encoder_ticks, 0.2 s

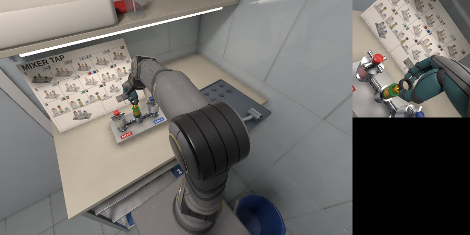R joints 49 -6 41 113 23 37 -31, 481 -4 153, 0 0 -100, 99 16 1, 23, tips 13 20 105, 20 56 105, 6 56 105. Torso joints 464. Base. Head -34 50. Camera 3 115 592, 53 -36 -76, -56 -83 0
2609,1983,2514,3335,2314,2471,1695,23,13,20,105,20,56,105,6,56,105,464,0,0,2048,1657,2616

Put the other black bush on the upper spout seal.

2609,1983,2513,3336,2315,2471,1693,9,12,28,103,19,53,104,5,52,104,464,0,0,2048,1655,2616
